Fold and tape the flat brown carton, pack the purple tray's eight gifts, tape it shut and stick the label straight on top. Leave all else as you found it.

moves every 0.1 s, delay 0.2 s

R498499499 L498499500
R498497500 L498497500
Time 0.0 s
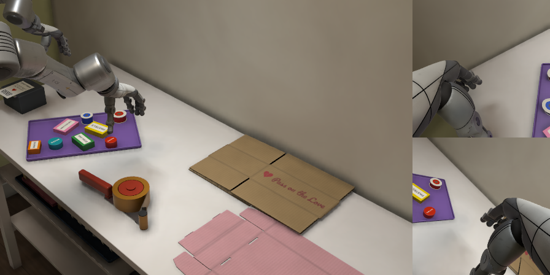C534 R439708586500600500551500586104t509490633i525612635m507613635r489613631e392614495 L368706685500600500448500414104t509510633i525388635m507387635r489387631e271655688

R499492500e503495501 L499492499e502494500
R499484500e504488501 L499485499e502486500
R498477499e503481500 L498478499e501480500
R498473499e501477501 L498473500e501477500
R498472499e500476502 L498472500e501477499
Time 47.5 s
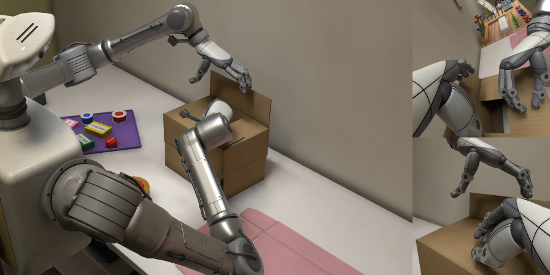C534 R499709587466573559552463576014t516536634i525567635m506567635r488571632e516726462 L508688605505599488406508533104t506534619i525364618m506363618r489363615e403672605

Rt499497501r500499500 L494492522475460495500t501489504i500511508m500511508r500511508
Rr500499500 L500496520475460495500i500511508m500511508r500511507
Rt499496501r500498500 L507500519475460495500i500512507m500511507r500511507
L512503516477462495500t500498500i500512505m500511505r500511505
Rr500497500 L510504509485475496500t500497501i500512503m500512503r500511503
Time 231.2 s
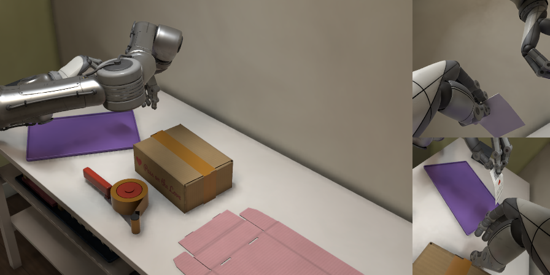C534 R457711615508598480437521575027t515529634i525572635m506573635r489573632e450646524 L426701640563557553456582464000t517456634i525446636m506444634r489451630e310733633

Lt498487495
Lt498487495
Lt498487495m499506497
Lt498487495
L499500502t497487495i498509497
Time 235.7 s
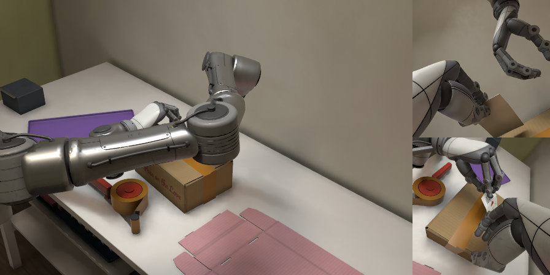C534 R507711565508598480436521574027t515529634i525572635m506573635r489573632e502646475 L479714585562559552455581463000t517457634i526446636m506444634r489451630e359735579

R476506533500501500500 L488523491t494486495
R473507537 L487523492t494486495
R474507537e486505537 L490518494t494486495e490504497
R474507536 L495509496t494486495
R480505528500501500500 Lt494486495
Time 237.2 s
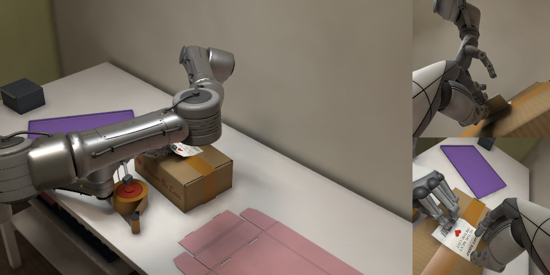C534 R492716589508598479437521575027t515529634i525572635m506573635r489573632e494650497 L474727581563559551454581463000t517457634i526446636m506444634r489451630e351740575

Lt494486495
R498501499 Lt495482493i497510496m500507496
R496516496 Lt497471486i495517492m500510494r500502499
R494530494 Lt498466483i494519491m499512494
R495532494 Lt498466483i494520491m499511494r500502499
R497525497e498513503 Lt498467483
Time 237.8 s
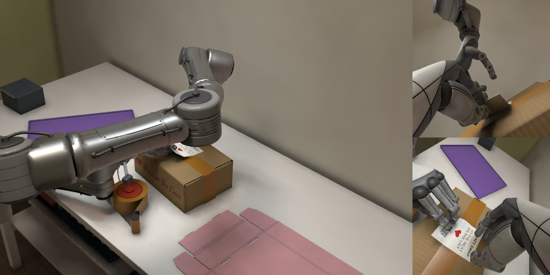C534 R491720588508598479437521575027t515529634i525572635m506573635r489573632e495654496 L474727581563559551454581463000t517457633i525446636m507445634r489452630e351740575

R498519498 L500499501t498467483m500513492e502499501
R498514499 L500500501t498474488i495514494m498509495e503501502
R498508499 L500501501t499491497i498504499m500503499
Lt500500499i501500500m503499500r500499500
Ri501503501 Lt500501500i502499500m501498500
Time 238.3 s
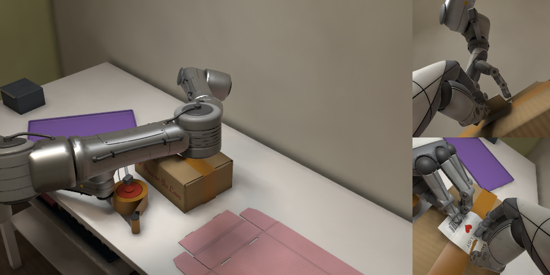C534 R490731587507598480437521575025t515529634i524570634m506571634r489573632e494659496 L475727581563559551454581463000t517457634i524447635m506445634r489454629e352740575

Rm501501501 Lm500498500r500498500
Ri501504502m501502502 Lt500499500i500498501m500498500r500498500
Lt500501499i501495501m500497500r500496500
Ri500505502 Lt499505499i501488501m500493500r500491501
Lt498510499i500483498m500490501r500482502
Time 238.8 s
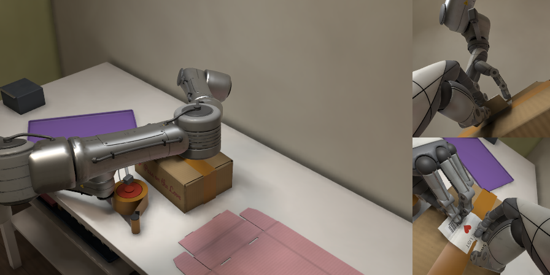C534 R490731587507598480437520575025t515529634i525570635m507571635r489573632e495659496 L475727581563559551454581463000t517460634i525447635m508443634r489451629e352740575

Ri500506501m500503501 Lt498511500i499487500m499492501r500485502
Rm500503502 Lt498509500i499493499m499495501r500489501
Ri500507501 Li500499501
Rm500503502
Ri500507501 Lt500501501r500499500
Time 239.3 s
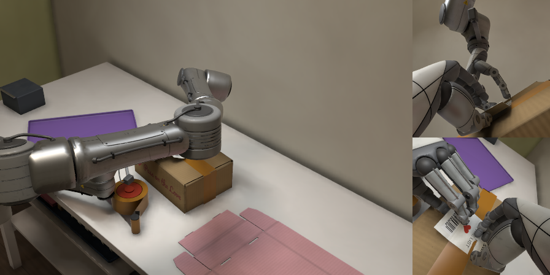C534 R490731587507598480437520575025t515529634i525570635m507571635r489573632e495659496 L475727581563559551454581463025t515472633i525431635m507432635r489433631e352740575

Rm500504502 Lt500500501
Lt500499501
Lt500498500
L498499499t500498500
Ri501506501m500505502 L494499496t500498500
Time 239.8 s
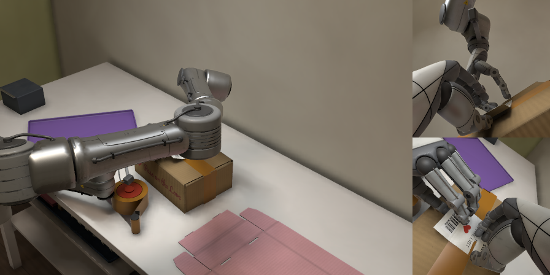C534 R490731587507598480437520575026t515529634i524572635m507571635r489573632e495659496 L475727581563559551454581463025t515473635i525432636m507432635r489431631e352740575

L489499492t500498500
L486498489t500498500
Ri501504501 L483496486
Rm499505502 L479494483t500500499
L478492481e489505494
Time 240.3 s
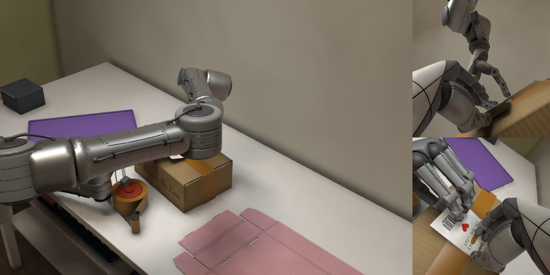C534 R490731587507598480437520575028t515529634i525574636m507572635r489573632e495659496 L470727578563559551454581463022t515469635i525432636m507432635r489431631e348742574

Ri499502501 L485494487e493503497
L493497495e498501500
hold
Ri499501500m501503501
Ri499500500
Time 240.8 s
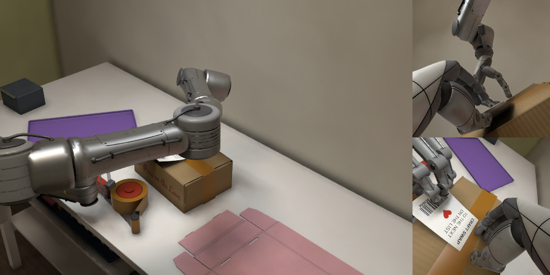C534 R490731587507598480437520575028t515529634i525574636m506573636r489573632e495659496 L464725572563559551454581463022t515470634i525432636m507432635r489431631e345744572

hold
L500499499
Ri500499500 L501499499t500500501
hold
hold
